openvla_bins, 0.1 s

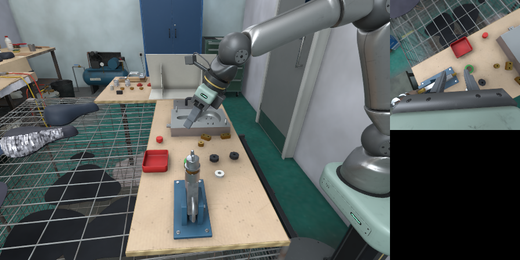R -10 -28 617, -47 72 51, 32 -40 86, 43. Base. Camera 494, 2 -87 -49

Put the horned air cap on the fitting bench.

130 132 111 132 116 133 99 128 128 128
